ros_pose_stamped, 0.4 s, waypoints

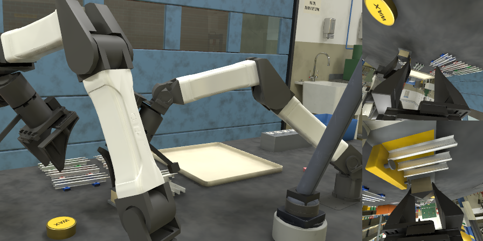R 326 207 26, -4 58 -81, -100 -7 0, 44. L 395 347 102, -1 -59 -81, 99 11 -9, 64. Camera -381 620 366, 76 -62 -20, -62 -78 5
right_pose: {position: {x: 0.3262, y: 0.2075, z: 0.0258}, orientation: {x: -0.695, y: 0.650, z: 0.224, w: 0.209}}
right_gripper: {position: 0.0442}
left_pose: {position: {x: 0.3949, y: 0.3468, z: 0.1020}, orientation: {x: 0.625, y: 0.716, z: -0.240, w: 0.199}}
left_gripper: {position: 0.0640}

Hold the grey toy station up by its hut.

right_pose: {position: {x: 0.3285, y: 0.1624, z: 0.0825}, orientation: {x: -0.652, y: 0.696, z: 0.209, w: 0.218}}
right_gripper: {position: 0.0342}
left_pose: {position: {x: 0.3948, y: 0.3468, z: 0.1020}, orientation: {x: 0.624, y: 0.717, z: -0.240, w: 0.199}}
left_gripper: {position: 0.0642}
